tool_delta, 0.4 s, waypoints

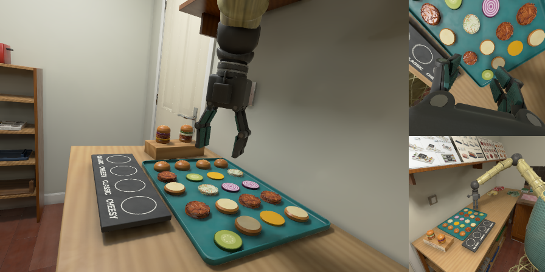R 51 114 470, -1 100 0, 90 0 -44, 73. Base. Camera 285, 3 21 98, 99 -14 0

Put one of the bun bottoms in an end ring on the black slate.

R498594606500500475500 B500500500
